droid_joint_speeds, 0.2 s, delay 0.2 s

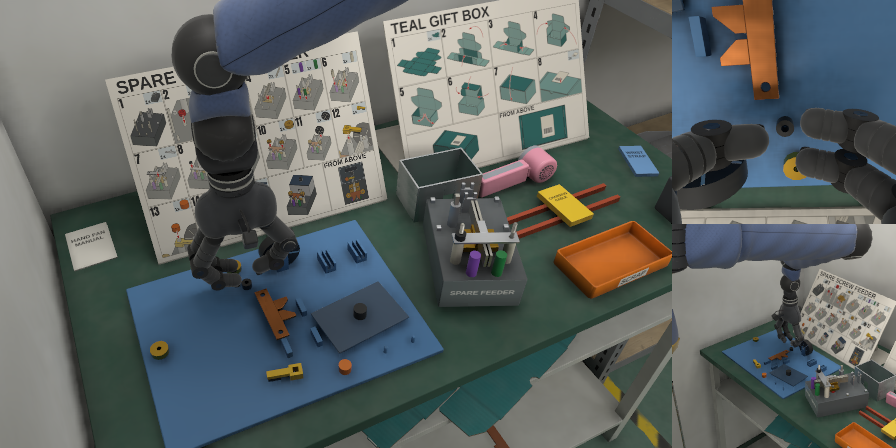R joints 80 25 -111 82 -64 -6 83, 803 -132 47, 0 -1 -100, 44 90 -1, 19, tips 0 -22 159, 15 20 160, -15 20 160. Torso joints 899. Base. Camera 268 198 734, 52 -51 -69, -69 -72 0

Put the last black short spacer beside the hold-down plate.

[-0.04, -0.01, 0.00, -0.03, 0.02, -0.02, -0.02, 0.87, 0.000, 0.000, 0.000, 0.000, 0.000, 0.000, 0.000, 0.000, 0.000, 0.000, 0.000, 0.000, 0.00]
